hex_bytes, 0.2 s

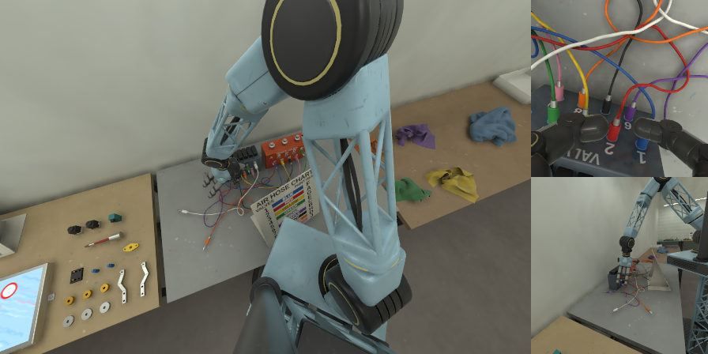R -160 755 390, 2 98 17, -85 11 -51, 25, tips 0 -24 158, 30 125 156, 0 25 161, -30 124 157. Camera 866, 0 89 46, 100 0 0

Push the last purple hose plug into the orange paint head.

7CD86A62F7E49D289CDA08008008008008008008007E27FD800800800
